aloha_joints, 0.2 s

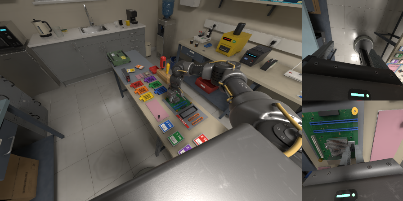R joints 76 44 -94 76 -74 -6 104, 554 -397 68, 0 0 -100, -30 95 0, 15. L joints -30 139 34 102 -73 39 135, 478 416 437, 0 0 -100, 0 -100 0, 110. Torso joints 868. Base. Camera 121 -30 699, 59 -25 -77, -39 -92 0
[-0.518, 2.431, 0.598, 1.783, -1.276, 0.676, 2.364, 1.00, 1.327, 0.765, -1.642, 1.318, -1.294, -0.106, 1.808, 0.13, 0.868, 0.000, 0.000, 0.000]

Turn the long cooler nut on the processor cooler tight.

[-0.519, 2.429, 0.598, 1.784, -1.275, 0.674, 2.365, 1.00, 1.329, 0.765, -1.647, 1.319, -1.290, -0.105, 2.298, 0.08, 0.869, 0.000, 0.000, 0.000]
